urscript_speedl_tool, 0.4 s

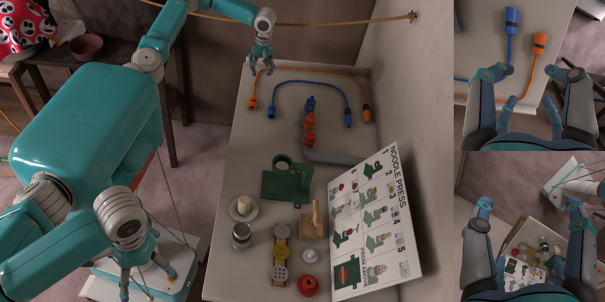R -172 772 317, 0 100 0, 31 0 95, 126, tips 0 -73 123, 72 0 123, 0 72 123, -72 0 123. L 142 981 1207, 0 100 0, -66 0 -75, 63, tips 0 39 123, 39 0 123, 0 -38 124, -39 0 123. Base. Camera 1147, 1 78 63, 100 -1 0

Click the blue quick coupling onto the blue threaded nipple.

speedl(in_tool([0.000, 0.000, 0.000, 0.00, 0.00, 0.00]), a=5) # right
rq_move(0) # right
set_thumb([0.000, 0.000, 0.000]) # right
set_index([0.000, 0.000, 0.000]) # right
set_middle([0.000, 0.000, 0.000]) # right
set_ring([0.000, 0.000, 0.000]) # right
speedl(in_tool([0.061, 0.029, 0.054, -0.02, -0.01, -1.94]), a=5) # left
rq_move(127) # left
set_thumb([0.000, 0.000, 0.000]) # left
set_index([0.000, 0.000, 0.000]) # left
set_middle([0.000, 0.000, 0.000]) # left
set_ring([0.000, 0.000, 0.000]) # left
set_base([-0.001, 0.000, 0.000])
